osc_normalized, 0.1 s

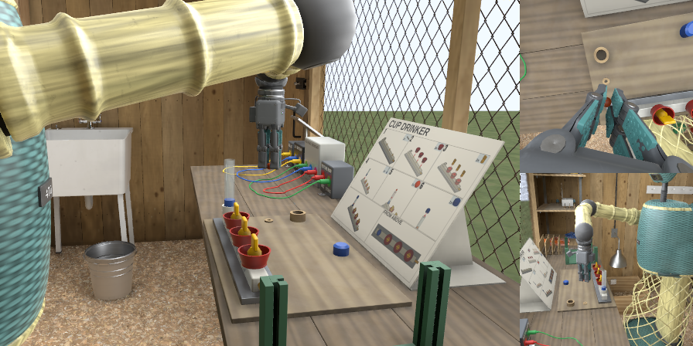R 606 422 164, 0 0 -100, -43 -91 0, 11. Base. Camera 368 -652 374, 19 96 -21, 98 -19 1

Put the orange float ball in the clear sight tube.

[-0.082, -0.030, 0.088, 0.002, -0.001, 0.025, 0.84, 0.000, 0.000, 0.000]
